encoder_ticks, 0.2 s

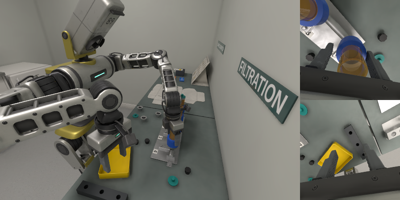R joints 112 72 -102 123 -79 94 65, 351 -290 243, 0 0 -100, -25 -97 0, 55. L joints 101 3 -117 76 -79 69 105, 484 -9 124, 9 6 -99, 58 -82 1, 70. Torso joints 416. Base. Camera 534 -532 594, -27 84 -46, 95 31 1
3327,2868,888,3450,1145,3118,2793,55,3194,2082,717,2918,1154,2830,3244,70,416,0,0,2048

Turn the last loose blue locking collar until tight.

3324,2869,886,3450,1143,3115,2793,55,3178,2086,721,2870,1224,2832,3394,52,418,0,0,2048
